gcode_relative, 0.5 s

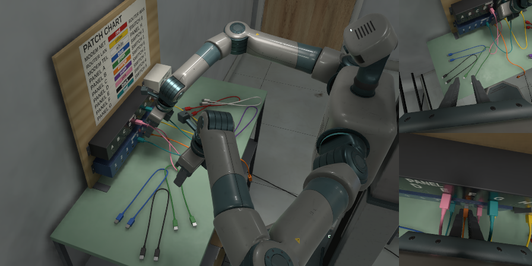R 748 20 71, 42 0 -91, 0 -100 0, 14. L 473 337 259, 35 -10 -93, -26 -96 1, 36. Base. Camera 211 978 1054, 24 -70 -67, -94 -34 2

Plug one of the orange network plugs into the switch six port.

T1 G91 G1 X12.0 Y0.1 Z0.1 A0.0 B0.0 C0.0 S0.0
T2 G91 G1 X-0.5 Y0.0 Z0.2
M100 (base) -0.4 -0.1 0.0
